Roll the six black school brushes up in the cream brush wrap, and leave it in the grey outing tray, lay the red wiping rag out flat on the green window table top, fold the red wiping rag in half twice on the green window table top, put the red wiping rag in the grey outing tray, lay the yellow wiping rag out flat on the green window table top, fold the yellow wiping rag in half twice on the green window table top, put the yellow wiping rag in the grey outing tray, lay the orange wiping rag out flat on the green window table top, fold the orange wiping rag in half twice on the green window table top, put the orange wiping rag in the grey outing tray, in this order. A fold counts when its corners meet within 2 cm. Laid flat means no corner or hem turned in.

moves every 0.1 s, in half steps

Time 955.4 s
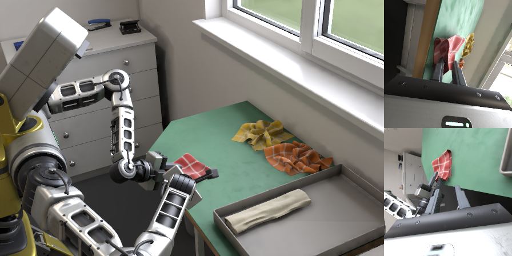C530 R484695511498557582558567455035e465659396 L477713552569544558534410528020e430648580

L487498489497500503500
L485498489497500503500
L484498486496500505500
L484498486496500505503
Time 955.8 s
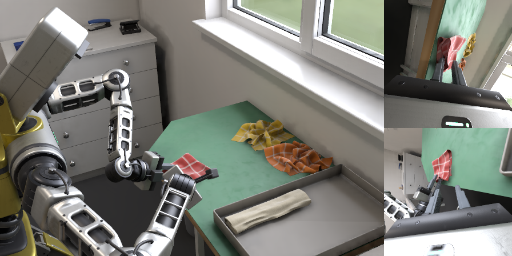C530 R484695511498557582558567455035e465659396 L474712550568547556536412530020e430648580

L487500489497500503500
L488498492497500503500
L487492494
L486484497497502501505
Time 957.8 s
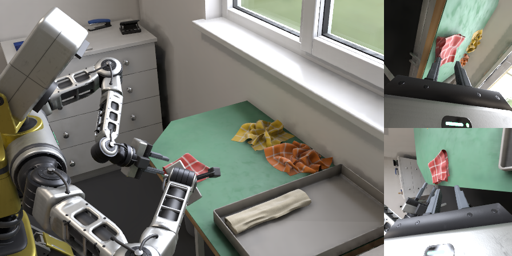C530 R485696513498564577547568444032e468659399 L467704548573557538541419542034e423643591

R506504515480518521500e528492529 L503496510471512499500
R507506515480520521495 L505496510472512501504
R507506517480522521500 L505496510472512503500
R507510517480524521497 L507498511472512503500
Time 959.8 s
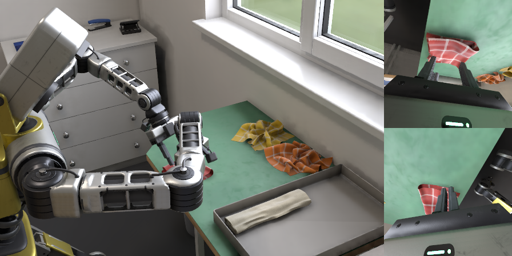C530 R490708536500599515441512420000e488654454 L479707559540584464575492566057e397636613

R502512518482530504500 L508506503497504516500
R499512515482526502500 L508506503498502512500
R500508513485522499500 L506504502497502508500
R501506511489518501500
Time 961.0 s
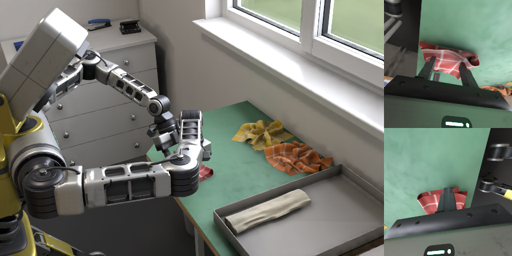C530 R489715540500600500424500435000e485656468 L480716559533586462576500564057e402642611

R499508502 L500510500
hold
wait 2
R501502498
R501506498
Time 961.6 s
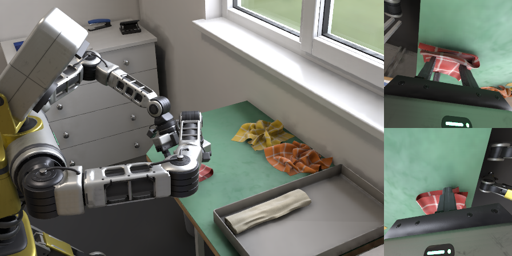C530 R489716541500600501424500435000e485656468 L480716559533586462576500564057e402642611

R500510500
R500512500
R500512500
R500510500
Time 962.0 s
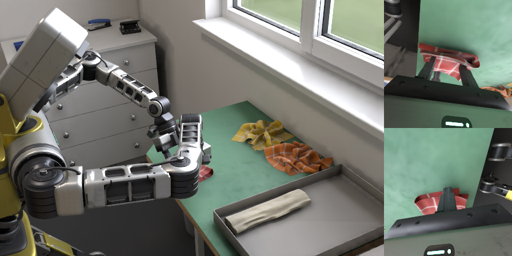C530 R489718540500600501424500435000e485657468 L480716559533586462576500564057e402642611

R500506500
hold
R499506497
R497506497
R493506496
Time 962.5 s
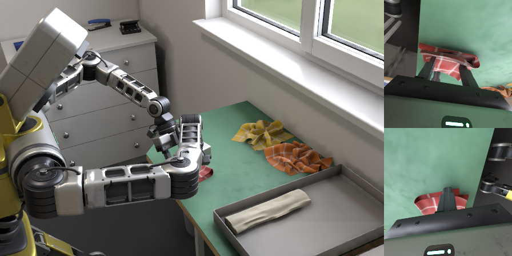C530 R489718540500600501424500435000e485657468 L480716559533586462576500564057e403642611

R489506494
R488506492
R490506492
R490506492
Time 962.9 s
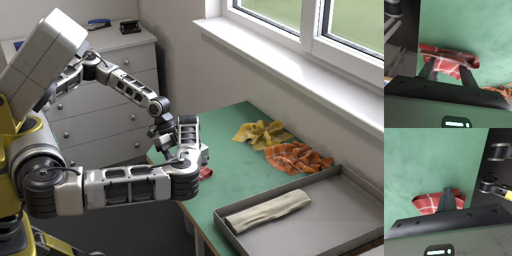C530 R487718539500600501424501435000e485657467 L480716559533586462576500564056e402643611

R490506492
R492506493
R493506496
R495506496
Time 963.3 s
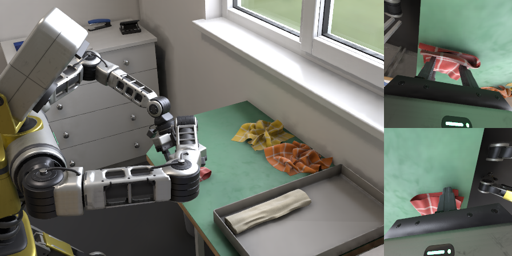C530 R486718538500600501424501435000e486657466 L480716559533586462576500564056e402643611

hold
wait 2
R497506497
R495506496
R493506496
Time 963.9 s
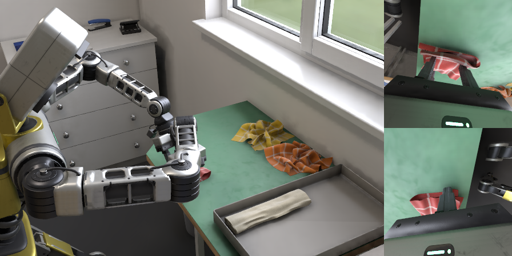C530 R485718538500600501424501435000e486657465 L480716559533586462576500564056e402643611

R493506496498500499500e501494498
hold
hold
R498500499
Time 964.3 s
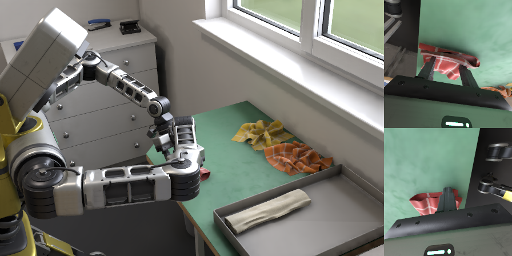C530 R485718537500600501424501435000e486656465 L480716559533586462576500564056e402643611

R499494497
R499488497 L499502502
R501482498
R500482500
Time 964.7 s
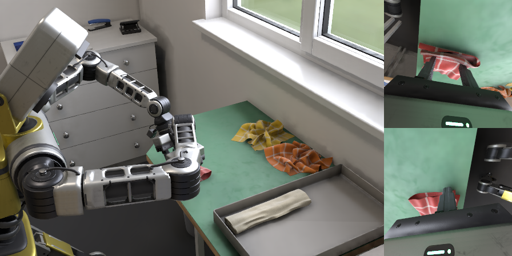C530 R484716537500600500424500435000e486655465 L480716559533586462576500564057e402643611

R501484498
R501490496502498501500
R502492494506494500510
R501492490513490498507
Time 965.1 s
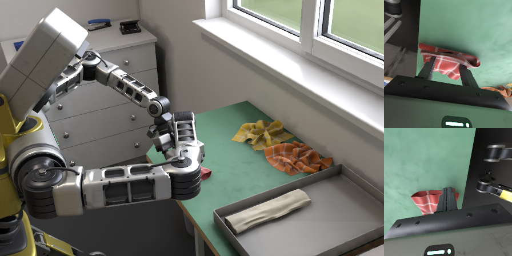C530 R485713536500600502425502434010e486654463 L480716559533586462576500564057e402643611

R503488484518486496500
R503486480523482495500
R501484477525480494508
R501482473524480491500
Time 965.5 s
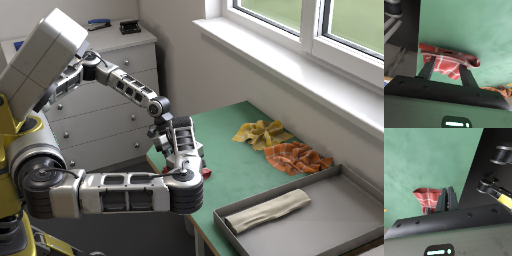C530 R485710532503598518434516426008e488655450 L480716559533586462576500565057e402643611

R500482470524480491510
R498482470524480491500
R496482467525480489505
R493482466525480489500
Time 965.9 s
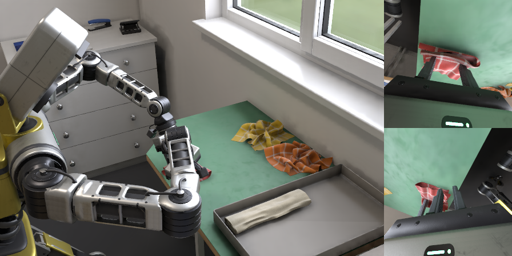C530 R485706526506593536447534422023e486655434 L480716559533586462576500564057e402643611

R492484468523482487504
R489488469523482487500
R489488471523482487504
R491490471524482485500
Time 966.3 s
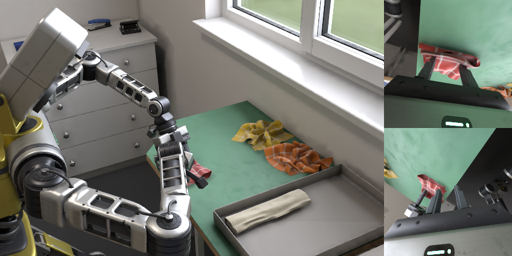C530 R483703519508584553462552423031e480657417 L480716559533586462576500564057e402643611

R489492475522484484503
R488494479522486486500
R491496482520488486500
R494498487514490490500
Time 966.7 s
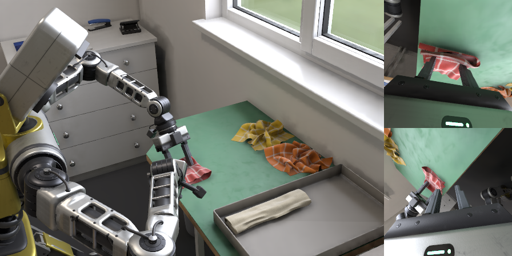C530 R481701514511573567477567430034e473658405 L480716559533586462576500565057e402643611

R496498492508494494500
R499500497503498497500
L500502500
hold
